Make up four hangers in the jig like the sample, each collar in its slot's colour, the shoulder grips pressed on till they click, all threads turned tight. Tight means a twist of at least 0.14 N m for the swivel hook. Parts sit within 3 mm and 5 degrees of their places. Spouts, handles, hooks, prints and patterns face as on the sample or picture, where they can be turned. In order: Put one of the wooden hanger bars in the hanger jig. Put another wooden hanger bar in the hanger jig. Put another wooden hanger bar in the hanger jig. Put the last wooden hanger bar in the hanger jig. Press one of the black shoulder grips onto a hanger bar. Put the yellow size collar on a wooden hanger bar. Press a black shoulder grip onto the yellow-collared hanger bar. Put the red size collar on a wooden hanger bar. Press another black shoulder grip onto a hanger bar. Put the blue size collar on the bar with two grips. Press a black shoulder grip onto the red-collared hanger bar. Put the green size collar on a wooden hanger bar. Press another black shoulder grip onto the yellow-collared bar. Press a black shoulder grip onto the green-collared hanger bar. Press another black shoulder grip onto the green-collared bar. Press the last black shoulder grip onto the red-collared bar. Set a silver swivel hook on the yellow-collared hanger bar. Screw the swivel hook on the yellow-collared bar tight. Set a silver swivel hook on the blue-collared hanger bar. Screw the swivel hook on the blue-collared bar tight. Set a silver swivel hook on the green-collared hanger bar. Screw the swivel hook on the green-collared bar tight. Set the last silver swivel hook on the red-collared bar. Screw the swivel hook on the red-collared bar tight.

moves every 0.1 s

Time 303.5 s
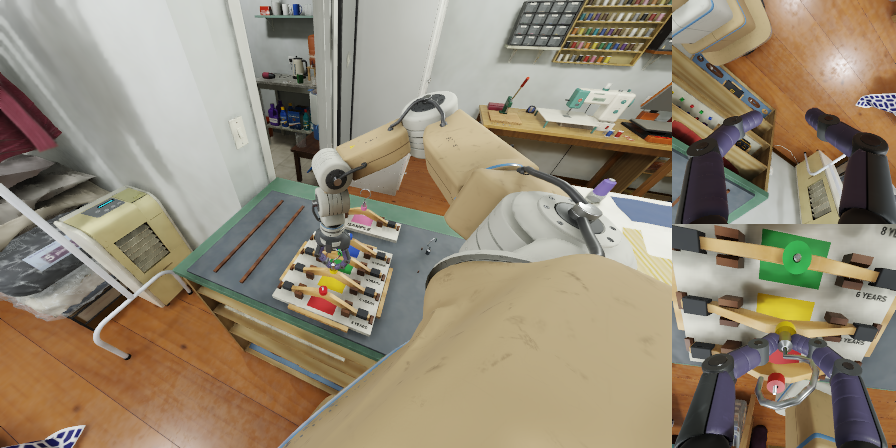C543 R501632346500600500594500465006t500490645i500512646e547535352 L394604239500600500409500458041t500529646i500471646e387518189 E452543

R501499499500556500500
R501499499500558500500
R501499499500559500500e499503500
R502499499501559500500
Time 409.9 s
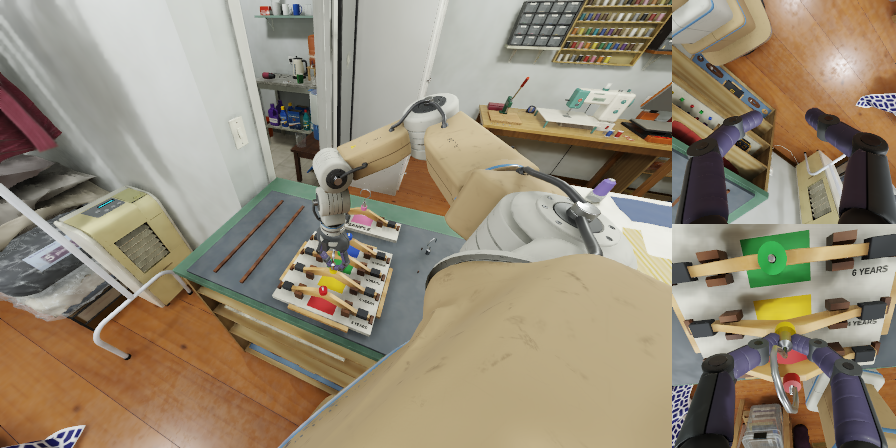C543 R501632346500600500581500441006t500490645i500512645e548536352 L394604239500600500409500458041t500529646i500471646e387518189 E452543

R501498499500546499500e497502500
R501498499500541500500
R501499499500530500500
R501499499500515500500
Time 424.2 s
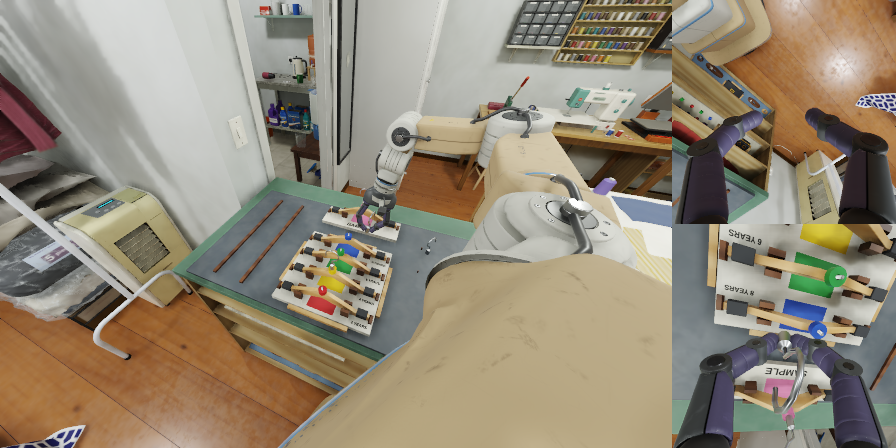C543 R525622376483598496404484522008t500488645i500512646e577539346 L394603239500600500409500458041t500529646i500471646e386518189 E452543

R458495513502513486500e429486520
R476500506504506488500e447490509
R491500502503502492500
R498499500502500497500
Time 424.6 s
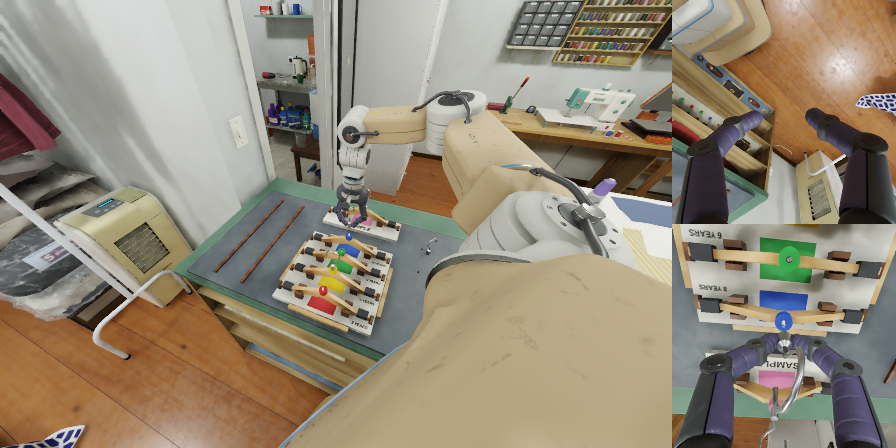C543 R514621380500600500406500533008t500488645i500512646e556534352 L395604239500600500409500458041t500529646i500471646e387518189 E452543

hold
R501499498
hold
R500499498
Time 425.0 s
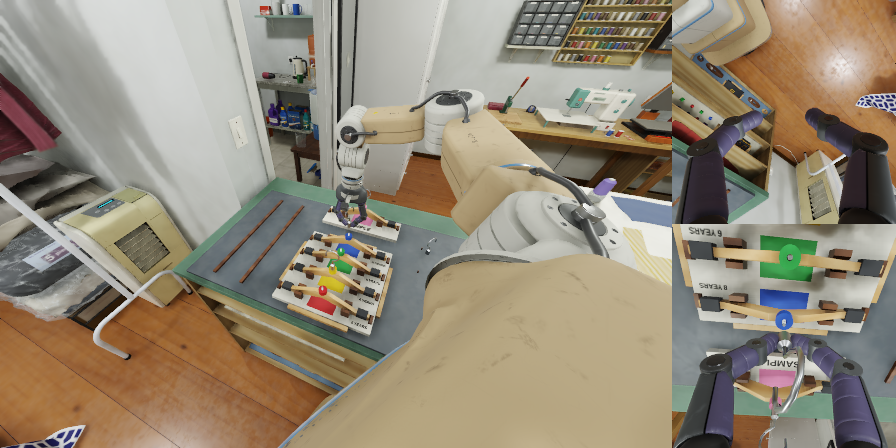C543 R514621380500600500406500533008t500488645i500512646e556534352 L394603239500600500409500458041t500529646i500471646e386518189 E452543

R501503498500500501500
R501508498499500502500
R501513498499500502500
R501516498499500502500
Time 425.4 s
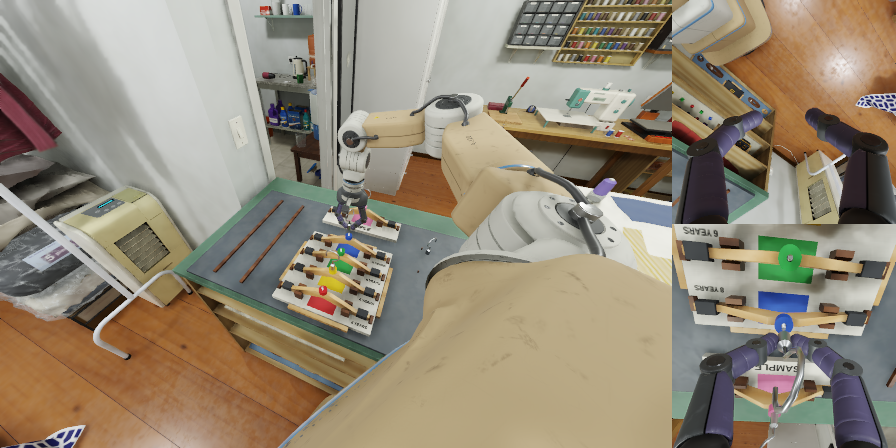C543 R514625380498600499406498533008t500488645i500512646e556536352 L394603239500600500409500458041t500529646i500471646e386518189 E452543

R501514498
R500510498
R500506498
R500504499
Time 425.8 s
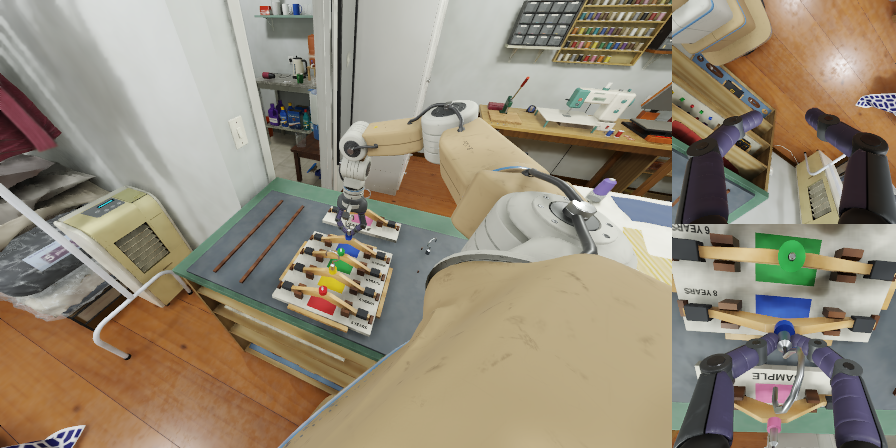C543 R514631380497600498406498533008t500488645i500512646e556538352 L394603239500600500409500458041t500529646i500471646e386518189 E452543

R500502498
hold
hold
hold
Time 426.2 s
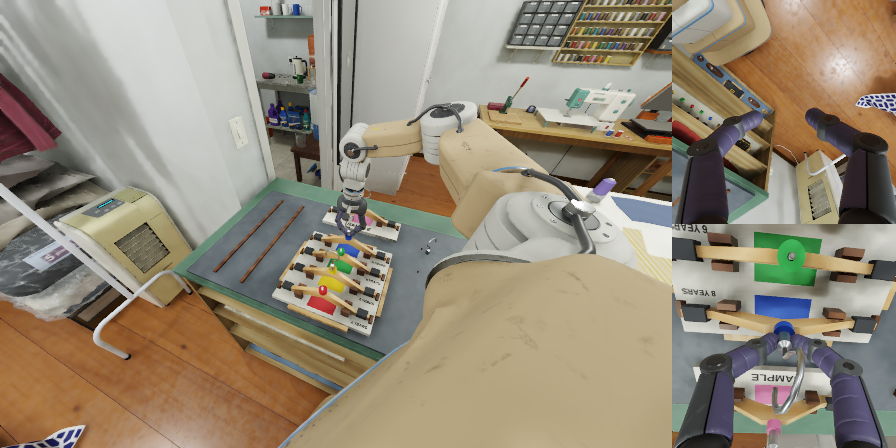C543 R514631380497600499406497533007t500488645i500512646e556539352 L394603239500600500409500458041t500529646i500471646e386518189 E452543

R501500498500515500500t500517492i500474487
R501500498500531500500t500527484i500461474
R501500498500542500500t500531481i500457469
R501499498500548499500i500457468
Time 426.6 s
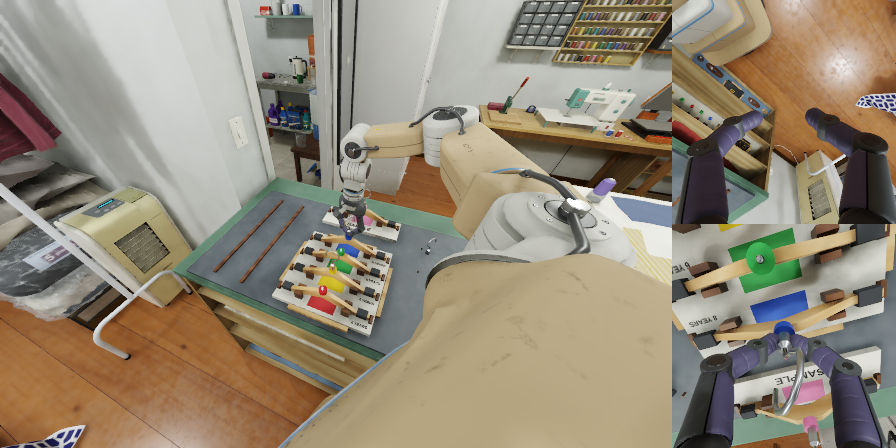C543 R514631380496600500429497570006t500489645i500511645e557540352 L394604239500600500409500458041t500529646i500471646e386518189 E452543

R500499498500552499500e497502499
R500499498501552500500
R500499498501547500500
R500499498500540500500
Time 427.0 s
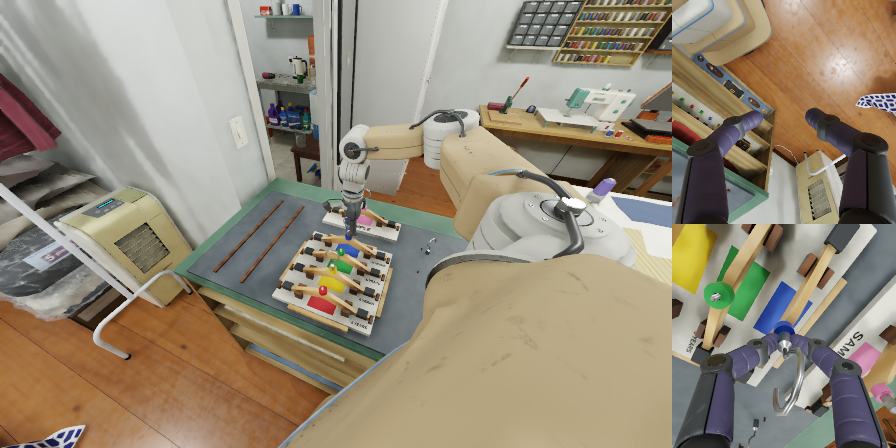C543 R514631380498600503490497599006t500489645i500511645e557542352 L394604239500600500409500458041t500529646i500471646e386518189 E452543

R500499498500524500500
hold
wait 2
Rt500516492i500475487
R501497499500500500500t500499500i500499500
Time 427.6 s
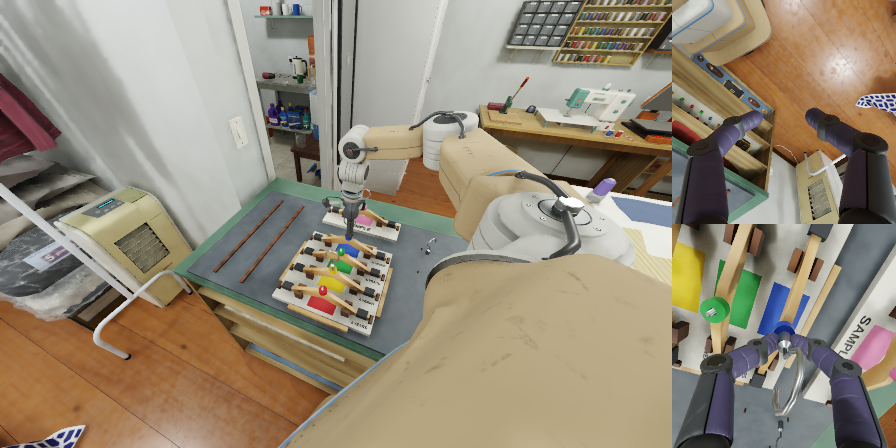C543 R514631380498600503505497600006t500489645i500511645e557542352 L394604239500600500409500458041t500529646i500471646e386518189 E452543

Rt500498500i500502500
R500496498500497500500t500497500i500504500
R500496498500483500500t500498500
R500497498500466500500
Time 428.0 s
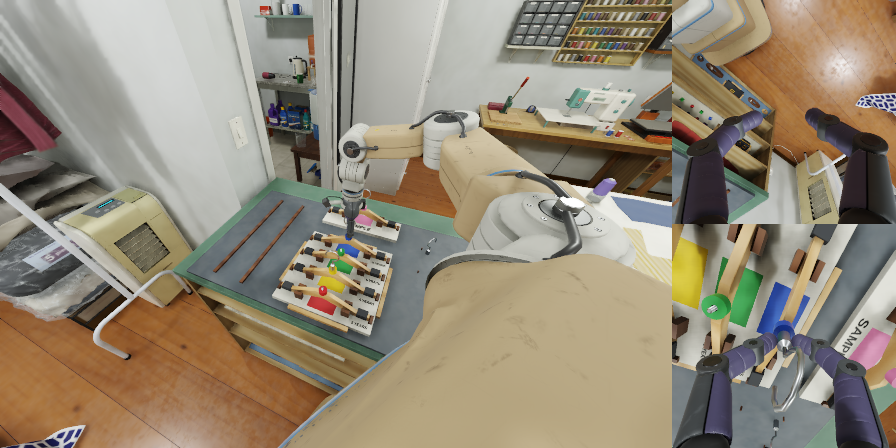C543 R514631380498600502495497600014t500485645i500515646e557542352 L394604239500600500409500458041t500529646i500471646e386518189 E452543

R500498498500454500500t500499500
R500498499500447500500t500498500i500502500e495494500
R500498499500444500500t500497501
R500498499500443500500i500502501
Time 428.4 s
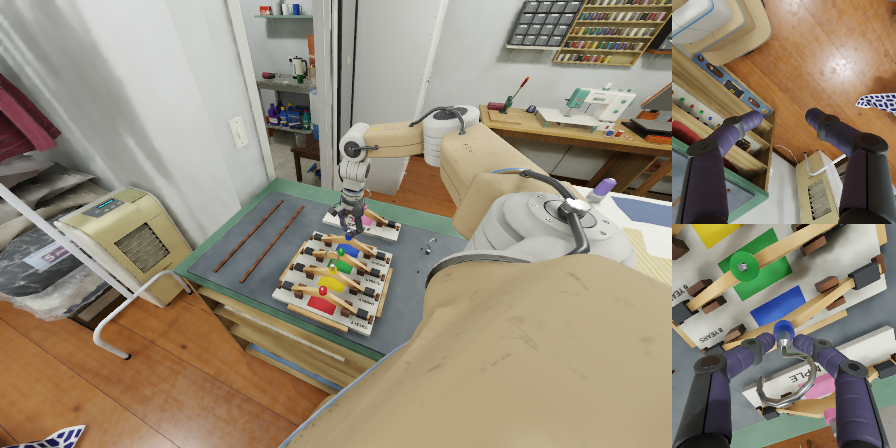C543 R514631380497600500431498572017t500483645i500517646e557540352 L394604239500600500409500458041t500529646i500471646e386518189 E452543

R500498498500442500500
R501498498500442500500t500499500e491492501
R501498498500443500500
R500498499500443500500
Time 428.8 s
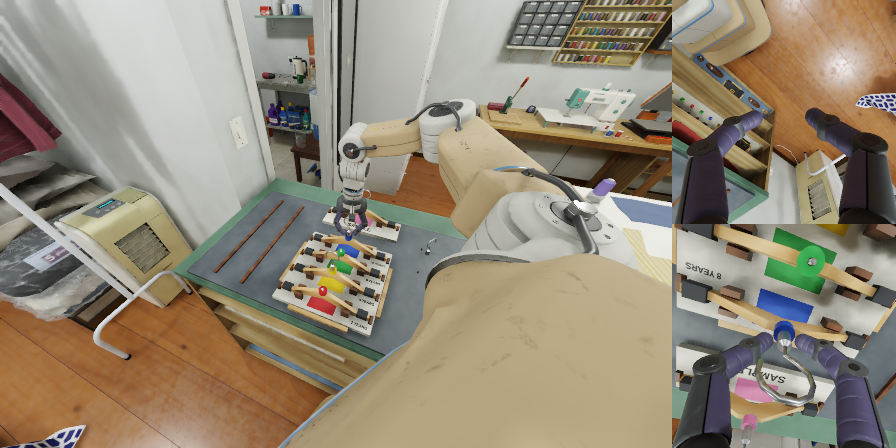C543 R514631380498600498400498499020t500481646i500518647e555538352 L394604239500600500409500458041t500529646i500471646e386519189 E452543

R500499498500442500500
R500498498500442500500
R500498498500443500500
R500498499500444500500
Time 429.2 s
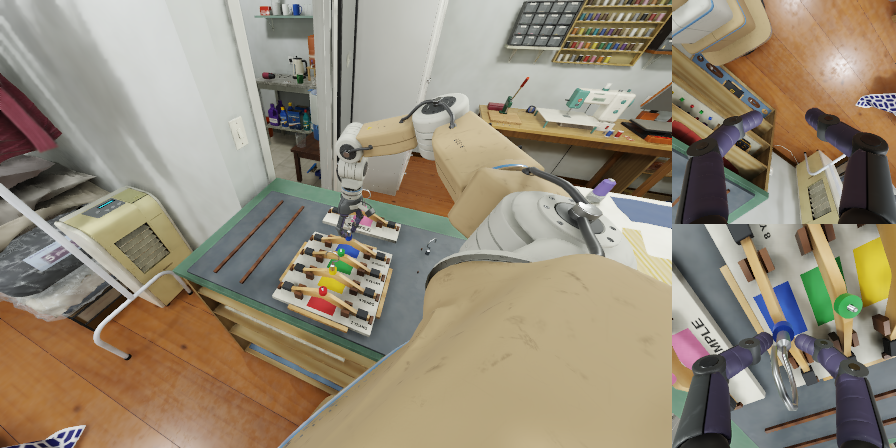C543 R514631380500600496432497426021t500481646i500518647e552536352 L394604239500600500409500458041t500529646i500471646e386519189 E452543

R500498498500443500500
R500498498500442500500e492501500
R500498498500444500500
R500498498500443500500e494502500
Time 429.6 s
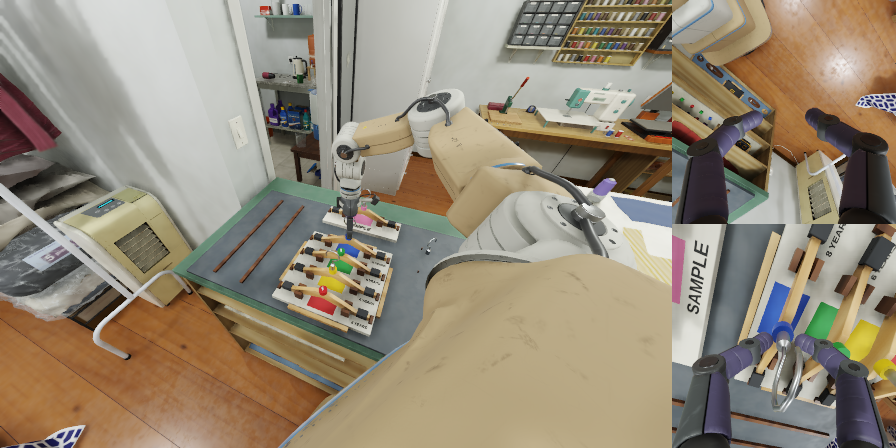C543 R514631380503600497507497400021t500481646i500518647e550534352 L394603239500600500409500458041t500529646i500471646e386518189 E452543

R500497498500444500500
R501499498500443500500e496500500
R500499498500443500500
R500498498500442500500e499503500
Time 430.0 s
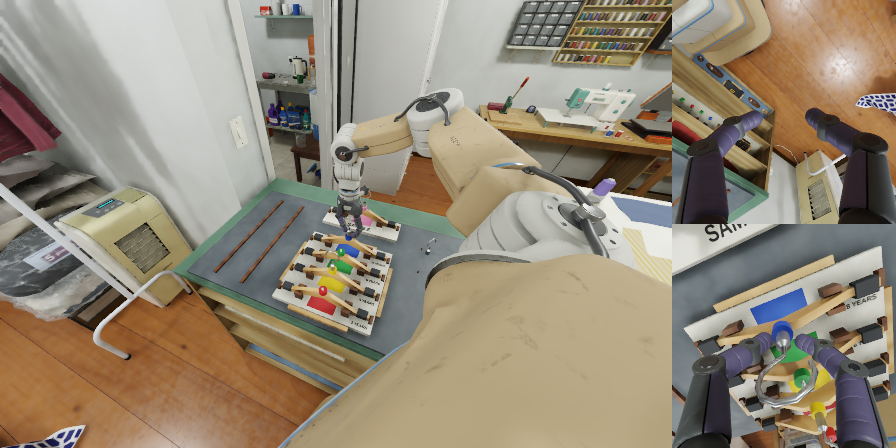C543 R514631380504600499577496436021t500481646i500518647e550534352 L394604239500600500409500458041t500529646i500471646e386518189 E452543

R500498498500442500500
R501499498500443500500
R501498499500443501500e503498500
R501498498500444500500e503503500
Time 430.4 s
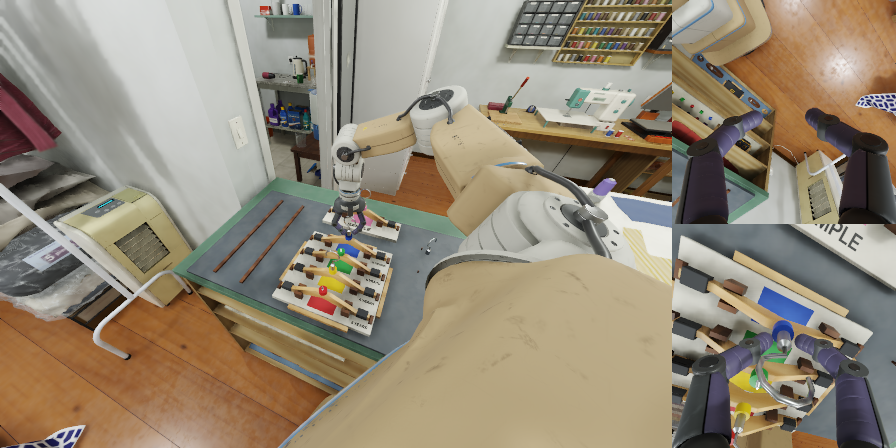C543 R514631380503600502599497513021t500481646i500518647e551534352 L394604239500600500409500458041t500529646i500471646e386518189 E452543

R500498498500449500500
R500498498500455500500
R500498498500473500500
hold
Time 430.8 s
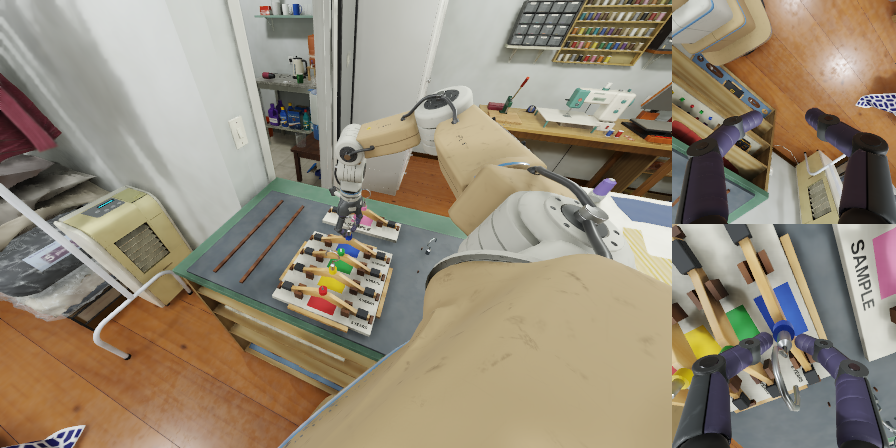C543 R514631380501600503574497567021t500481646i500518647e553534352 L394604239500600500409500458041t500529646i500471646e386518189 E452543

hold
hold
R501498499498500501500t500505500i500495500
R501497500496499502500
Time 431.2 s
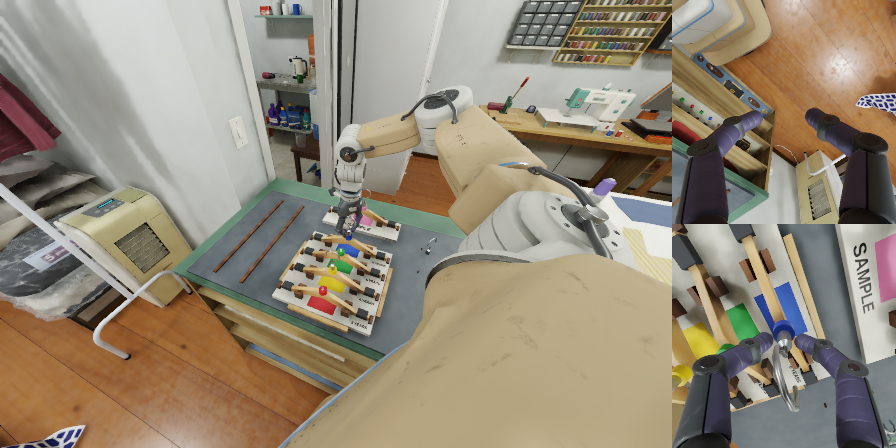C543 R514631380501600503574498568018t500482646i500517647e553534352 L394604239500600500409500458041t500529646i500471646e386518189 E452543

R501498499t500505500i500494500
Rt500505500i500494500
R500499498t500501500i500497500
R500500499500503500500t500512494i500482491
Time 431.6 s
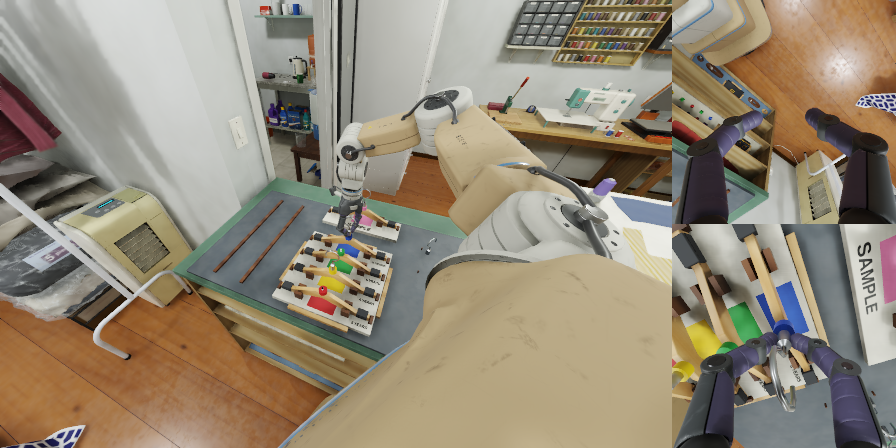C543 R514631380500600500573500568010t500486647i500513648e553534352 L394604239500600500409500458041t500529646i500471646e386518189 E452543

R500500499500517500500t500524487i500465478
R500499498500532499500t500532479i500456465
R501498498500545499500t500531480i500457467
R500498498500552500500i500456467
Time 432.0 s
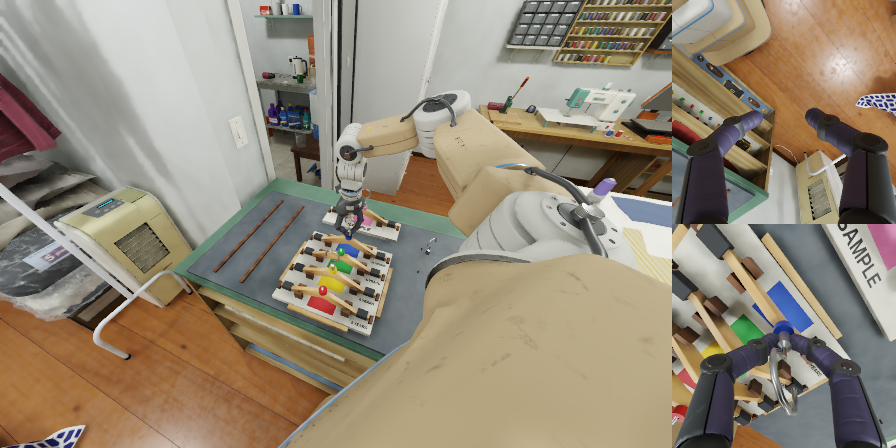C543 R514631380500600500594500535006t500489645i500511646e553535352 L394604239500600500409500458041t500529646i500471646e386518189 E452543

R500498498500556500500
R500498498500556500500
R500498499500555500500
R500498499500557500500
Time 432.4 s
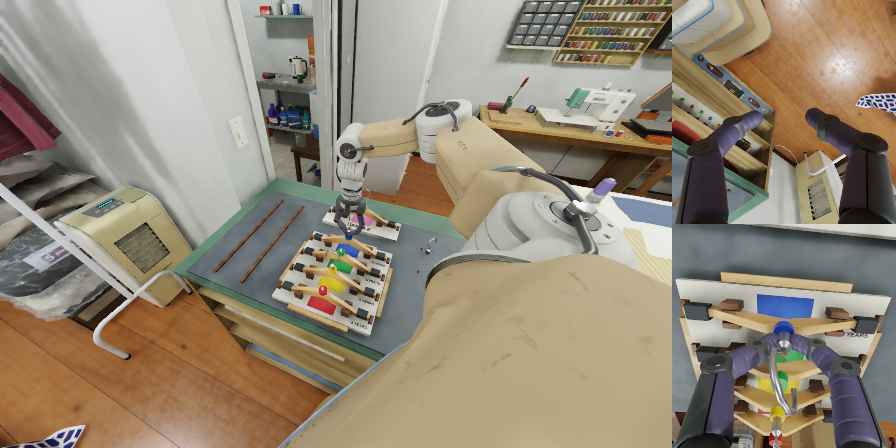C543 R514631380500600499590500457006t500489645i500511646e554538352 L394604239500600500409500458041t500529646i500471646e386518189 E452543

R500498499500556500500
R500498498500556500500
R501498498500555500500
R501498499500555499500e495498500
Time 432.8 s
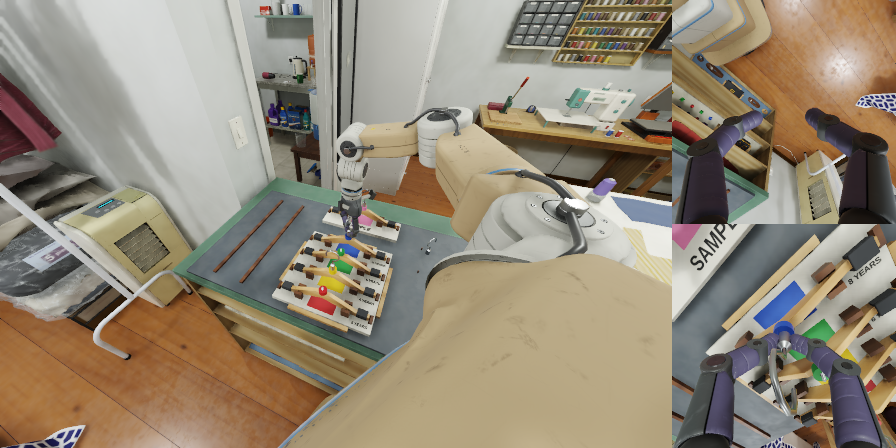C543 R514631380500600499533499405006t500489645i500511646e555541352 L394604239500600500409500458041t500529646i500471646e386518189 E452543

R501498499500556499500
R500498499501556500500
R501498498501556500500e499499500
R501498498500557500500
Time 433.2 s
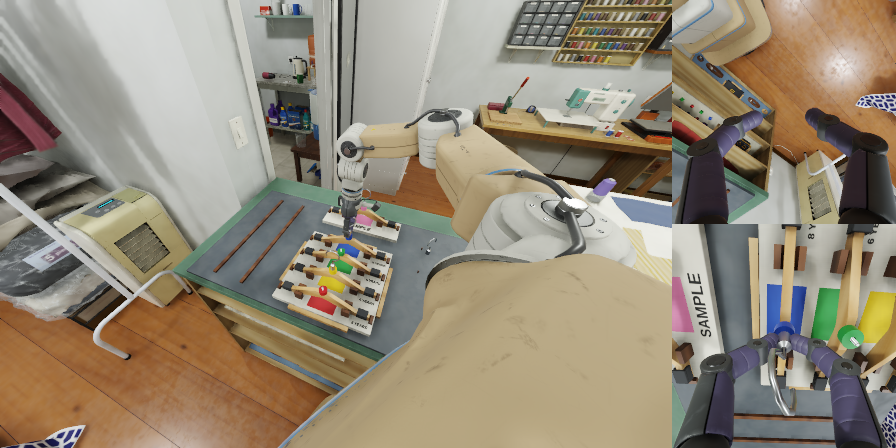C543 R514631380500600500456500410006t500489645i500511646e555541352 L394604239500600500409500458041t500529646i500471646e386518189 E452543

R500498498500556500500e496498501
R501499498500555499500
R500497498500556499500
R500498498500557500500e497500500
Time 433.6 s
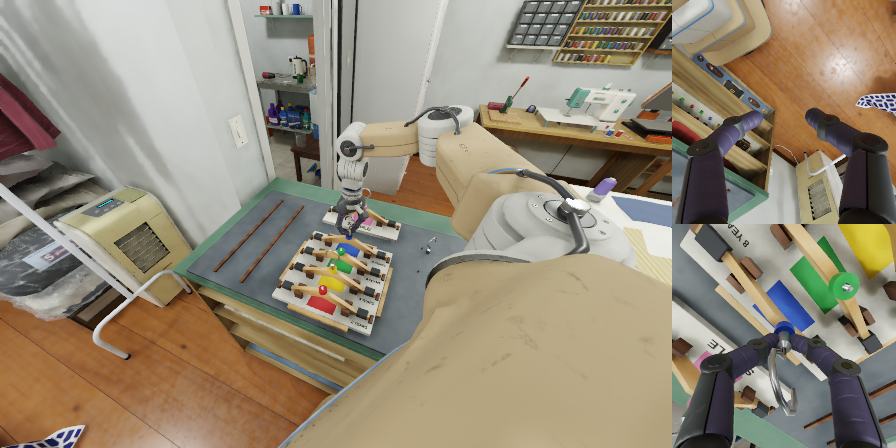C543 R514631380500600499405500469006t500489645i500511646e555541352 L394603239500600500409500458041t500529646i500471646e387518189 E452543

R501499498500556500500
R501498498500555500500e497497500
R501498498500555499500
R500498498500556499500
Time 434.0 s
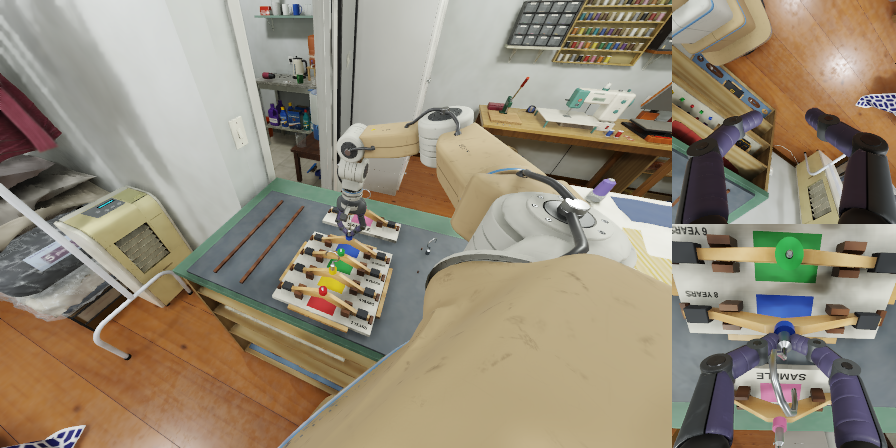C543 R514631380500600500411500546006t500489645i500511646e555541352 L394604239500600500409500458041t500529646i500471646e386519189 E452543

R500499498500556500500e497500500
R500498498500554500500
R500497498500550500500
R500498498500543500500
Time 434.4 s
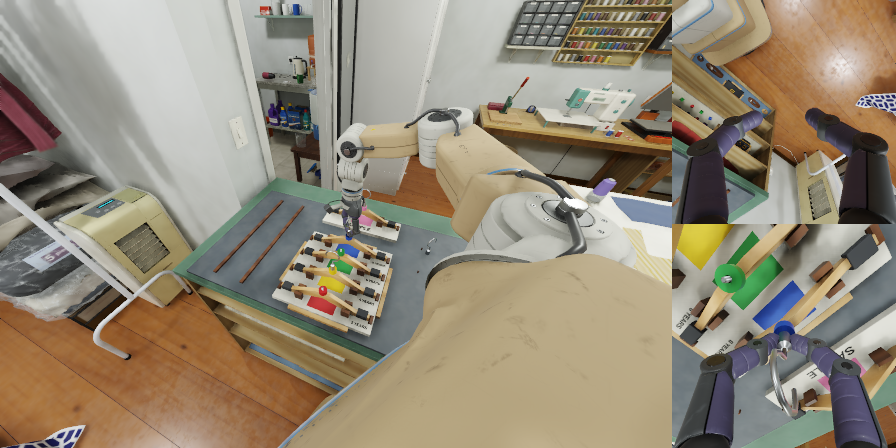C543 R514631380500600499468500595006t500489645i500511646e555541352 L394604239500600500409500458041t500529646i500471646e386518189 E452543

R500498498500527500500
hold
hold
hold
hold
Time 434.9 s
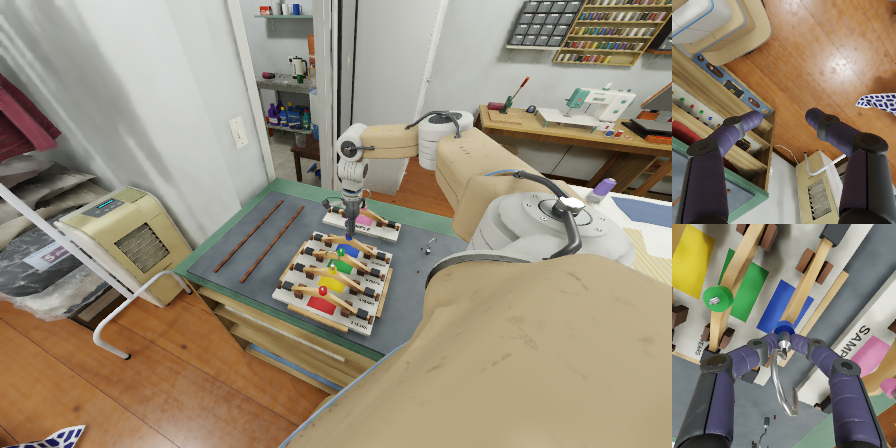C543 R514631380500600499491501600006t500489645i500511646e555542352 L394604239500600500409500458041t500529646i500471646e386518189 E452543

hold
R500497498
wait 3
Rt500516492i500475487
R500497498t500499500i500499500
Rt500498500i500502500
Rt500497500i500504500
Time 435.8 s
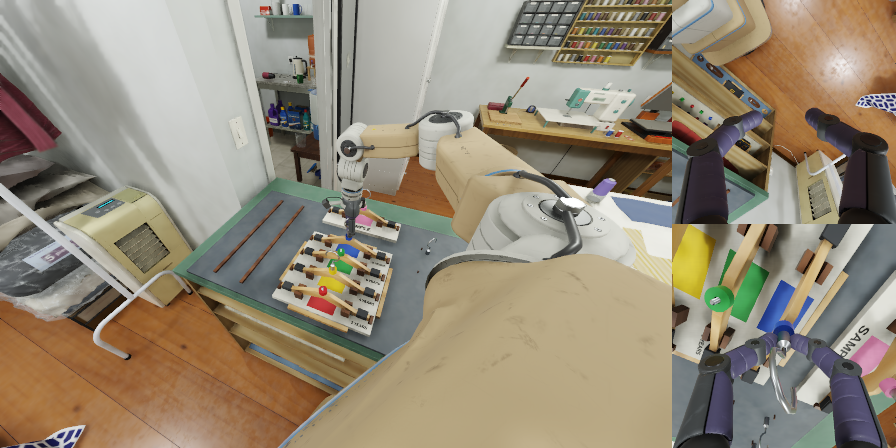C543 R514631380500600499491501600010t500486645i500513646e555542352 L394604239500600500409500458041t500529646i500471646e386518189 E452543

Rt500497500
hold
Rt500499500i500502500
Ri500502500
Rt500499500i500502500
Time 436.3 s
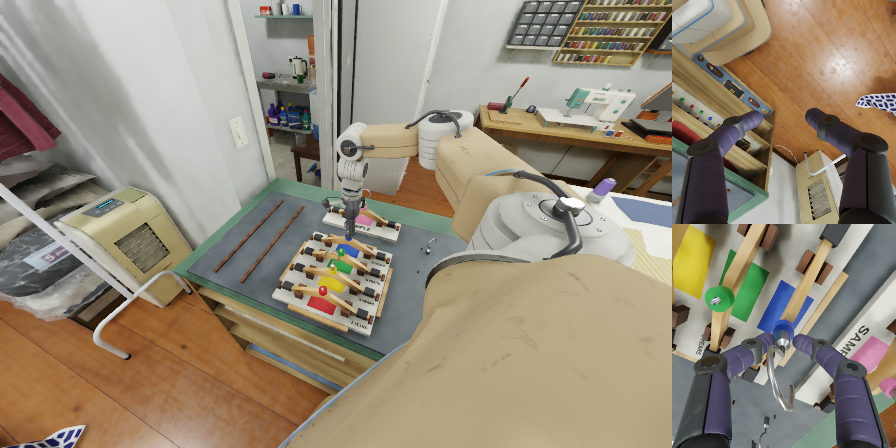C543 R514631380500600499491501600017t500483645i500517646e555542352 L394604239500600500409500458041t500529646i500471646e386518189 E452543

Rt500498500i500502500
R500497498500491500500
R500497498500475500500
R500498498501459500500e495494502
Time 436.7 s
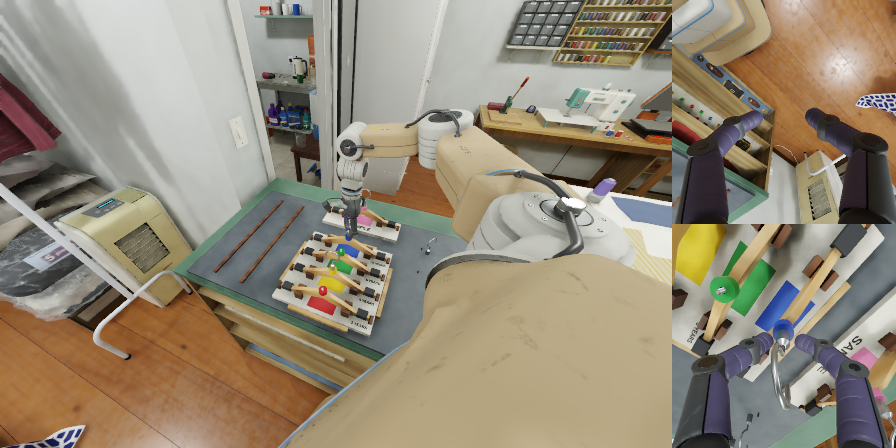C543 R514631380500600499468500595020t500481645i500518646e555542352 L394604239500600500409500458041t500529646i500471646e386518189 E452543

R501499498501449500500
R501498498500445500500t500499501
R501498499500442500500
R500498499500442500500
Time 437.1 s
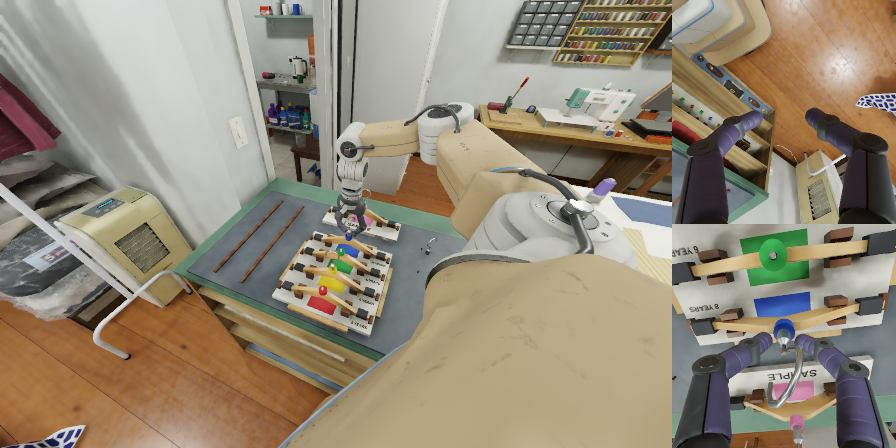C543 R514631380500600500410500544021t500481646i500518646e555539352 L394604239500600500409500458041t500529646i500471646e386518189 E452543

R500498498500443500500e494494500
R500498498500443500500
R500498498500443500500
R500498498500442500500e494493501
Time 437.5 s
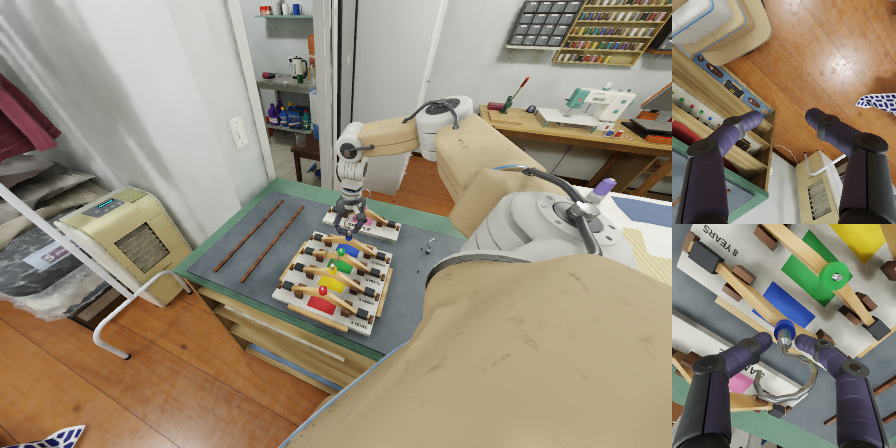C543 R514631380500600499406500465021t500480646i500518646e554537352 L394604239500600500409500458041t500529646i500471646e386518189 E452543

R500498498500441500500
R501498498500442500500
R501498498500443500500
R500498498500442501500e497501500
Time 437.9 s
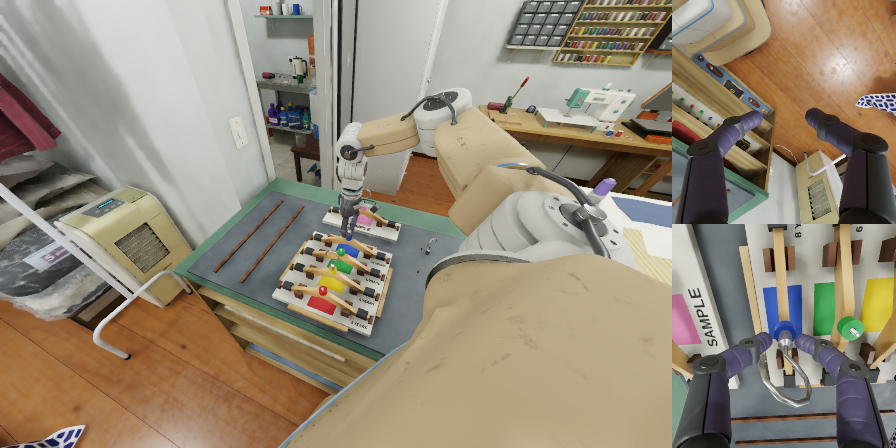C543 R514631380500600499461500408021t500480646i500518646e553534352 L394604239500600500409500458041t500529646i500471646e386518189 E452543

R500498498500442501500
R501499498501442500500
R500498499501443500500e498501501
R500498498500443500500
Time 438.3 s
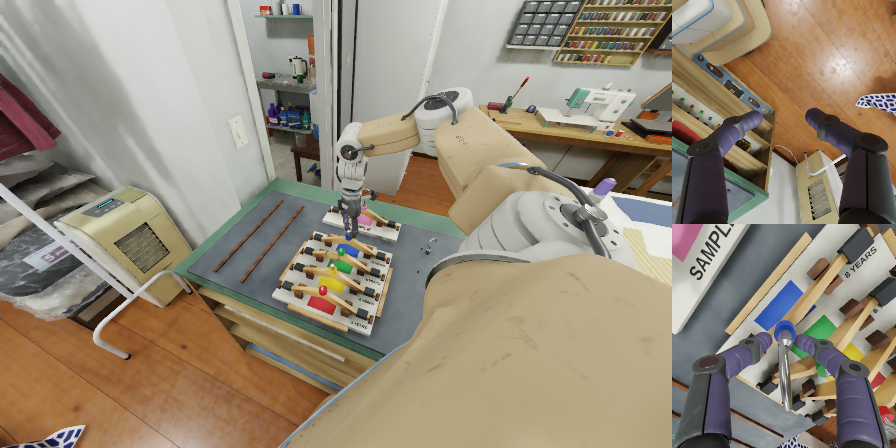C543 R514630380500600500541500409021t500480646i500518646e553534352 L394603239500600500409500458041t500529646i500471646e386518189 E452543

R501498498500443500500e496501500
R500498498500442500500
R500498498500442500500e497502501
R500498499500446501500
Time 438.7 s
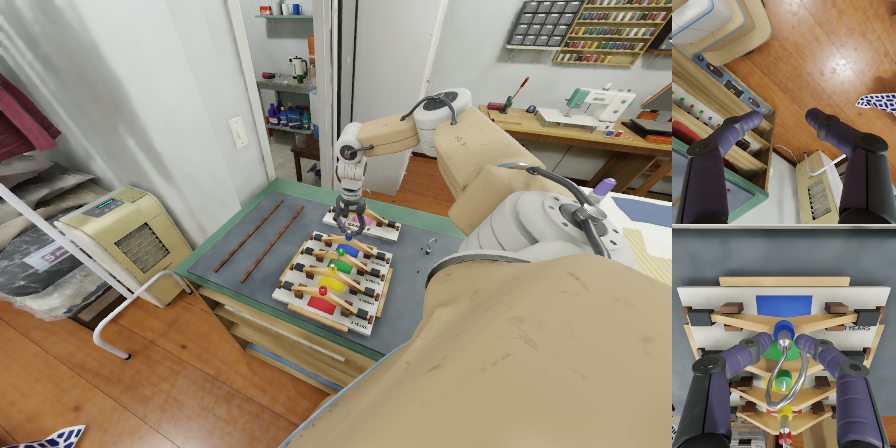C543 R514631380500600499595500468021t500480646i500518646e553534352 L394604239500600500409500458041t500529646i500471646e386519189 E452543

R501499499500452501500
R501498499501465500500e498504500
R500498498501482500500
hold
